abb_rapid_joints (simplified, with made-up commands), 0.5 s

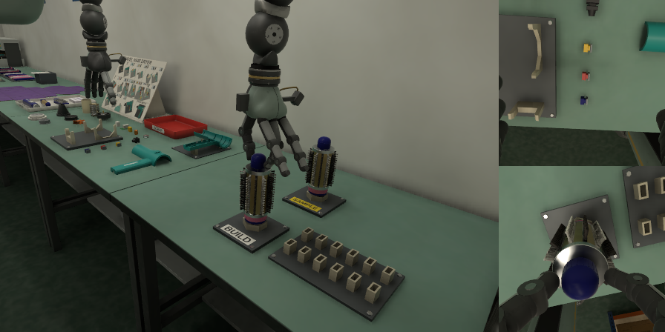R joints 98 55 -122 120 -65 -8 -109, 415 -281 170, -1 0 -100, -16 -99 0, 38, tips 0 -29 145, 23 102 129, 0 27 146, -23 103 129. L joints -46 120 9 115 -45 3 -139, 401 437 182, 0 0 -100, 0 -100 0, 126, tips 0 76 145, 23 -74 147, 0 -74 147, -23 -74 147. Torso joints 823. Base. Camera -48 -697 404, 67 64 -38, 70 -71 4
T_ROB_R: MoveAbsJ [98.0,54.9,-122.3,119.9,-65.3,-8.2,-108.9], v10, fine, tool0;
T_ROB_R: g_MoveTo 38.4;
T_ROB_R: Set_thumb [0.0,-28.9,144.9];
T_ROB_R: Set_index [23.0,102.3,128.9];
T_ROB_R: Set_middle [0.0,27.2,146.5];
T_ROB_R: Set_ring [-23.0,102.8,129.0];
T_ROB_L: MoveAbsJ [-45.6,120.1,8.8,115.4,-45.0,3.1,-138.6], v10, fine, tool0;
T_ROB_L: g_MoveTo 126.1;
T_ROB_L: Set_thumb [0.0,75.8,144.9];
T_ROB_L: Set_index [23.0,-74.1,146.5];
T_ROB_L: Set_middle [0.0,-74.1,146.5];
T_ROB_L: Set_ring [-23.0,-74.1,146.5];
Set_torso [822.8];
Set_base [0.0,0.0,0.0];

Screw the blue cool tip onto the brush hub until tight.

T_ROB_R: MoveAbsJ [100.6,53.8,-126.0,119.9,-62.9,-7.3,-163.6], v30, fine, tool0;
T_ROB_R: g_MoveTo 38.6;
T_ROB_R: Set_thumb [0.0,-28.5,144.8];
T_ROB_R: Set_index [23.0,101.9,129.4];
T_ROB_R: Set_middle [0.0,26.8,146.4];
T_ROB_L: MoveAbsJ [-45.9,120.2,8.8,115.3,-44.8,3.0,-138.6], v10, fine, tool0;
Set_torso [824.3];
Set_base [0.0,0.1,0.0];
